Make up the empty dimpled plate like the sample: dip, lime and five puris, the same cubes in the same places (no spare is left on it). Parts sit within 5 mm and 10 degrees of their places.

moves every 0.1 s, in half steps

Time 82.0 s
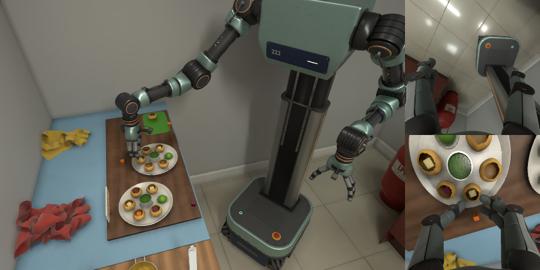C539 R429694463500600500492500400025t500479646i512521647m488520647e492632512 L622705423500600500423500564126t500575645i512426647m488426647e680633476

R502444502
R502462502
R502478500
R502490500
hold
hold
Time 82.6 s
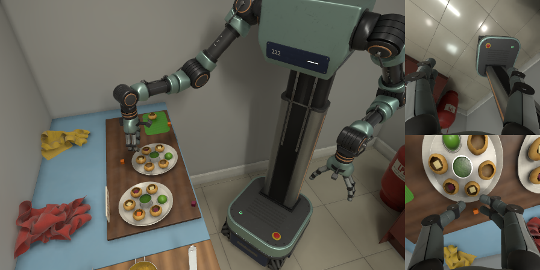C539 R429687463500600500492500400025t500479646i512521647m488520647e491631513 L622705423500600500423500564126t500575645i512426647m488426647e680633476

B504502505
B515507518
B530514534
B540519546
B543520549
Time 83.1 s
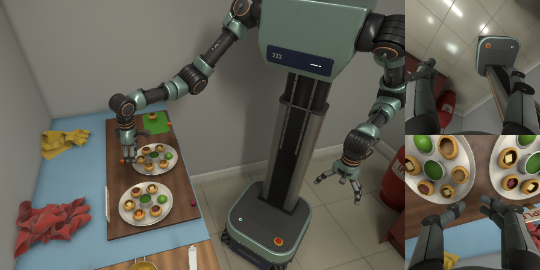C539 R431686439500600499501499400025t500479646i512521647m488520647e488631492 L626705415500600499418500558126t500575645i512426647m488426647e679633471

B537517542
B523510526
hold
hold
hold
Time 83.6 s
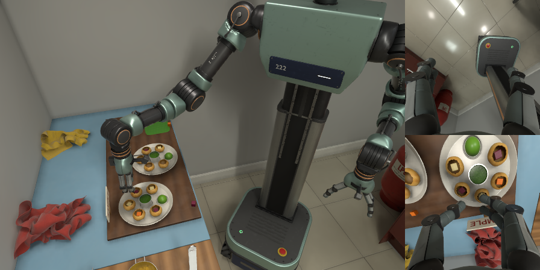C539 R434687412500600500509500400025t500479646i512521647m488521647e486632473 L630705405500600500414500551126t500575645i512426647m488426647e679633467

hold
hold
hold
hold
hold
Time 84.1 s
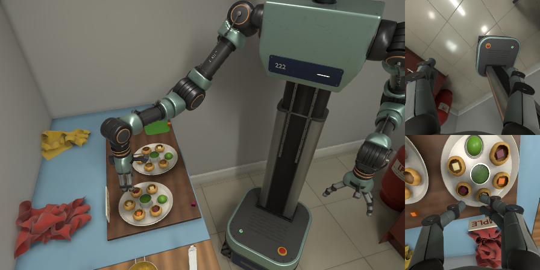C539 R433687412500600500509500400025t500479646i512521647m488521647e486631472 L630705404500600500414500551126t500575645i512426647m488426647e678634467

hold
hold
R516500499500506500500t500499500
R532504495500514500500
R558508495500520500500
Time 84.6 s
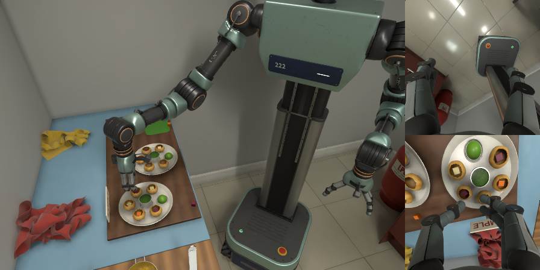C539 R437688412500600500504500400026t500478646i512521647m488521647e488633473 L630705405500600500414500551126t500575645i512426647m488426647e678634467

R580508496500522500500
R594510494500524500500
R602512492500524500500
R604514492500524500500
R604514492500524500500
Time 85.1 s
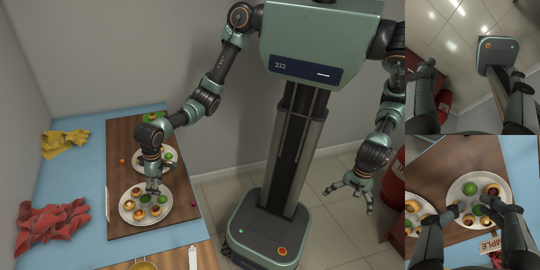C539 R461691411500600500483500401026t500478646i512521647m488521647e503643477 L630705405500600500414500551126t500575645i512426647m488426647e678633467

R600516492500524500500
R598518492500522500500
R594524492500522498500
R580530494500522498500
R554532498500522500500
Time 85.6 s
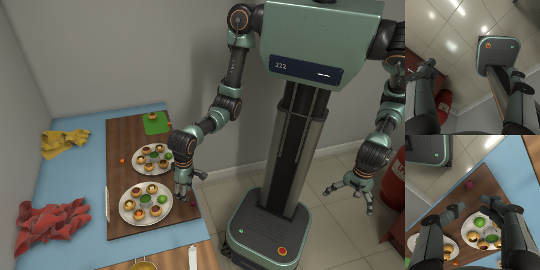C539 R485697408500600500463500407026t500478646i512521647m488521647e524649476 L630705405500600500414500551126t500575645i512426647m488426647e678634467

R526528500500518500500
R508518501
hold
R500498502500500500500
hold
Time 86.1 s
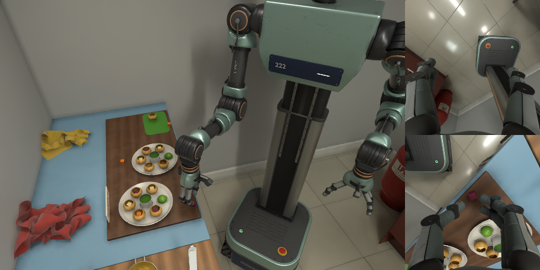C539 R488701408500600500455500411026t500478646i512521647m488521647e528650476 L630705405500600500414500551126t500575645i512426647m488426647e678634467

R500500500
R500510500
R500522502
R500528504500502500500
R500526502
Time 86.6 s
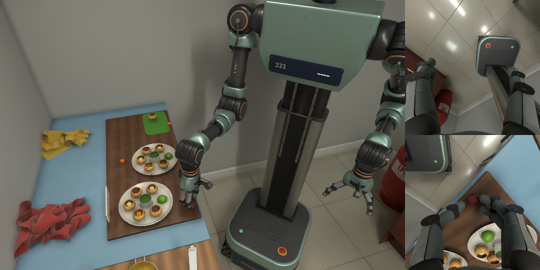C539 R488706408500600500454500411026t500478646i512521647m488521647e528650477 L630705405500600500414500551126t500575645i512426647m488426647e678634467

R502516502
hold
hold
R500498500
Rt500505500i500495500m500496500
Rt500506500i500494500m500495500
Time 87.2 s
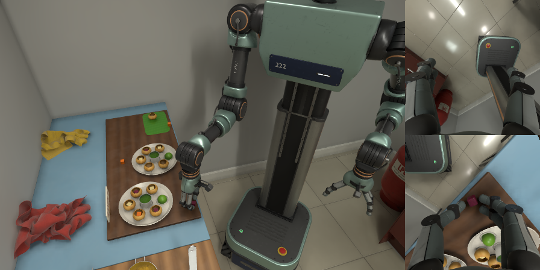C539 R489708408500600500454500411022t500480646i512519647m488519647e528650477 L630705405500600500414500551126t500575645i512426647m488426647e678634467

R500498502t500506500i500494500m500495500
Rt500506500i500494500m500495500
Rt500506500i500494500m500495500
Rm500495500
Rt500503498i500497498m500499499
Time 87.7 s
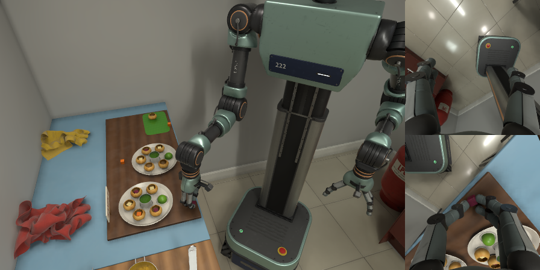C539 R489707408500600500454500411010t500486647i512514648m488512647e528650477 L630705405500600500414500551126t500575645i512426647m488426647e678634467

Rt500505497i500495497m500499499
R500496502
R500484502t500505498i500493498m500498499
R498468504m500498500
R493454513500496500500
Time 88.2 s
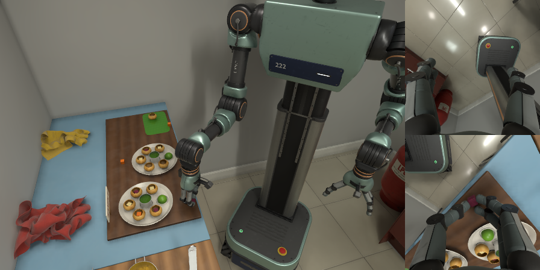C539 R488703408500600500455500411008t500487645i512514647m488510645e528650477 L630705405500600500414500551126t500575645i512426647m488426647e678634467

R482446528500490500500
R466456553500486500500
R450470574500484500500
R443486587500484500500
R441494589500482500500
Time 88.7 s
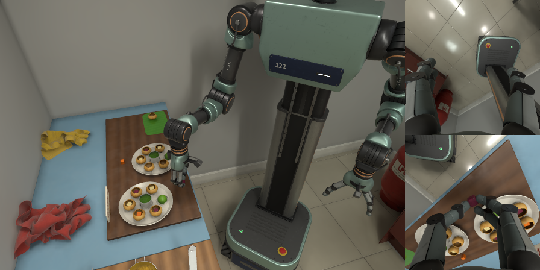C539 R477695425500600500467500406008t500487645i512514647m488510646e517650491 L630705405500600500414500551126t500575645i512426647m488426647e678634467

R443498587500482500500
R443498585500484500500
R443498587500484500500
R443500587500484500500
R447504583500484500500
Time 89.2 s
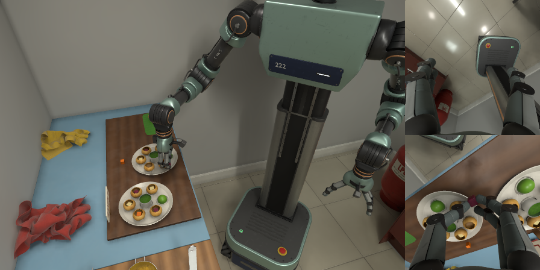C539 R462695447500600500482500402008t500487645i512514647m488510646e497639517 L630705405500600500414500551126t500575645i512426647m488426647e678634467

R452510574500484500500
R464514553500486500500
R480516530500488500500
R493512513
hold
